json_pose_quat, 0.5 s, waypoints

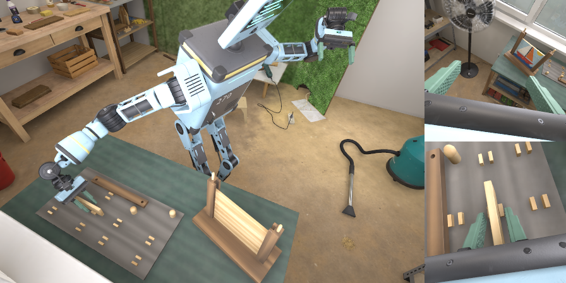R 5 -732 44, 60 21 -77, 34 -94 0, 32. L 420 243 526, 54 -69 -48, -77 -64 5, 110. Base. Camera 688 -727 930, -49 51 -71, 70 71 3
{"right": {"position": [0.005, -0.732, 0.044], "rotation": [0.057, -0.927, -0.161, -0.335], "gripper": 0.032}, "left": {"position": [0.420, 0.243, 0.526], "rotation": [0.236, 0.784, -0.356, 0.451], "gripper": 0.110}, "base": [0.000, 0.000, 0.000]}

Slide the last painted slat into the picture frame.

{"right": {"gripper": 0.000}}
